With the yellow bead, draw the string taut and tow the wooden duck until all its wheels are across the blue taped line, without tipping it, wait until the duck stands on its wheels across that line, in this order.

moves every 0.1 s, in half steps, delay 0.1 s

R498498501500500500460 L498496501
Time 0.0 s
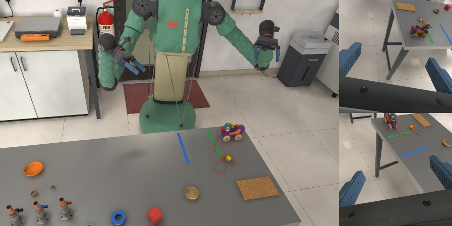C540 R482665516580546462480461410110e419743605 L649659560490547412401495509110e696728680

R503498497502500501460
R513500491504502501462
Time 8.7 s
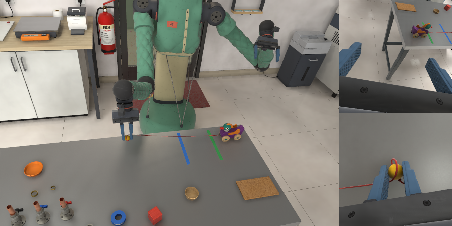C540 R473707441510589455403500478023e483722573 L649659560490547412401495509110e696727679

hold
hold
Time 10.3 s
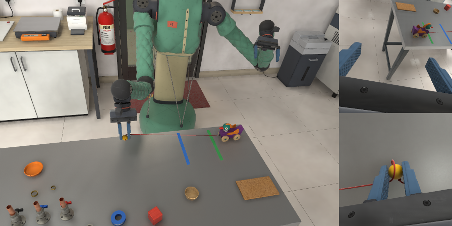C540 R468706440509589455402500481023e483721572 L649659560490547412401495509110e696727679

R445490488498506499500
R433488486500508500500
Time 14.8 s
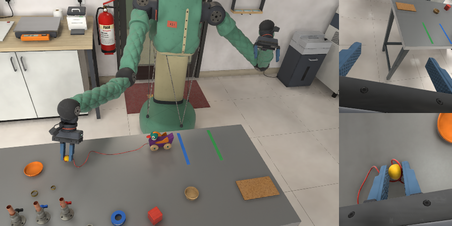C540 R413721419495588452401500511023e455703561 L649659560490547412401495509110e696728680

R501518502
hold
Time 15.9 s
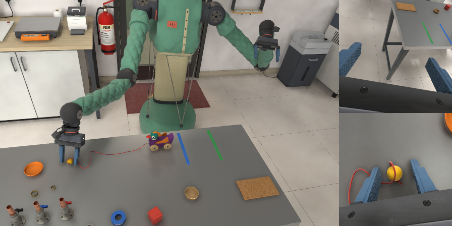C540 R413724418494588452401500511050e456704562 L649659560490547412401495509110e696728680

R496480505
R498462508e491486495
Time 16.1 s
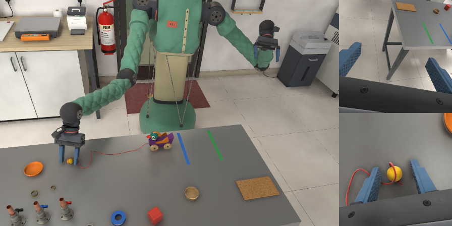C540 R413723419494588452401500511050e456704562 L649659560490547412401495509110e696728680

R500440513
R501420523
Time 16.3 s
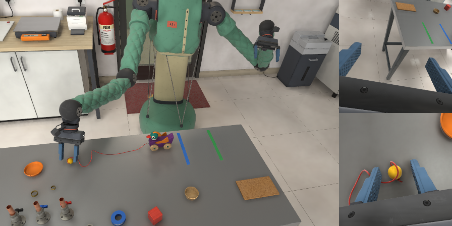C540 R413718420494588452401499511050e455703562 L649659560490547412401495509110e696728680

R503402532
R503400539
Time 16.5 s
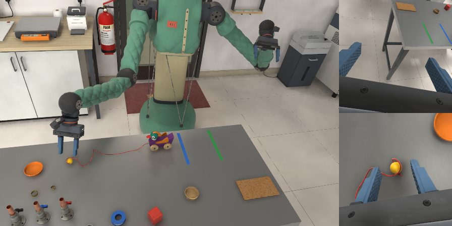C540 R414708423494587452401500512050e457703561 L649659560490547412401495509110e696728680

R503408539e529478488
R502424534501498498500e531476486
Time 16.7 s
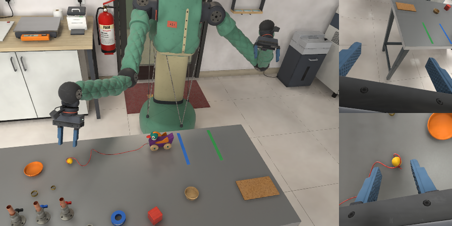C540 R414698427494587452401500511050e459702560 L649659560490547412401495509110e696728680

R503446524
R499468516500500500500
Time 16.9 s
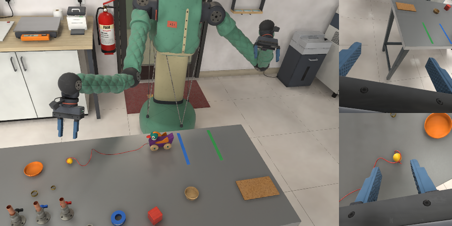C540 R414692429495587452401500511050e462700560 L649659560490547412401495509110e696728680

hold
R498496506
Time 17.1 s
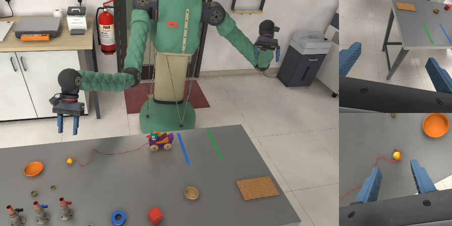C540 R414691430495587452401500511050e462700560 L649659560490547412401495509110e696727680

hold
R498496501
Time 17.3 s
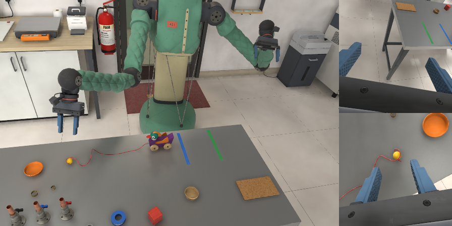C540 R414691430495587452401500511050e462700560 L649659560490547412401495509110e696728680

R498496501
hold
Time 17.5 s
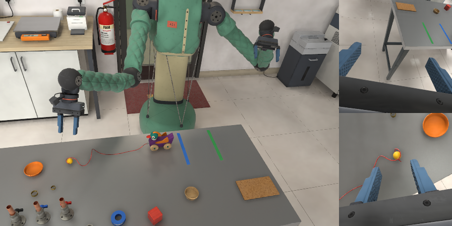C540 R414691430495587452401500511050e462700560 L649659560490547412401495509110e696728680

hold
hold
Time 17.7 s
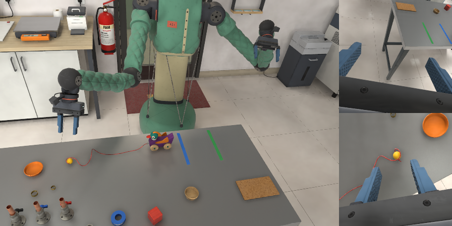C540 R414691430495587452401500511050e462700560 L649659560490547412401495509110e696728680

hold
hold
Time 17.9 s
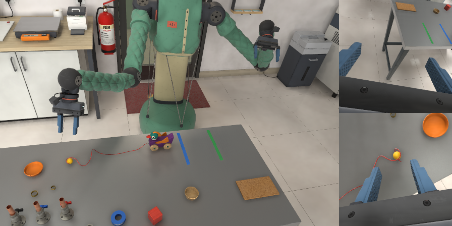C540 R414691430495587452401500511050e462700560 L649659560490547412401495509110e696728680

hold
hold
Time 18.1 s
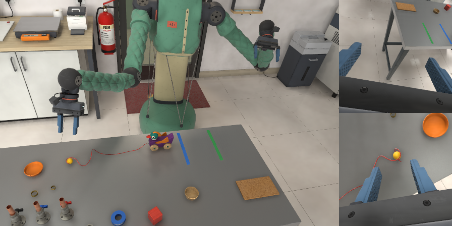C540 R414691430495587452401500511050e462700560 L649659560490547412401495509110e696728680

hold
hold
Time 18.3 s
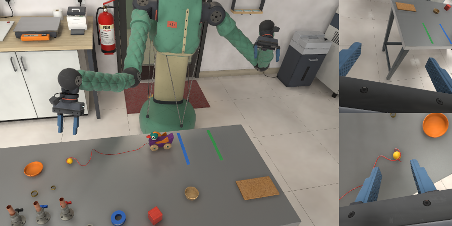C540 R414691430495587452401500511050e462700560 L649659560490547412401495509110e696728680

done
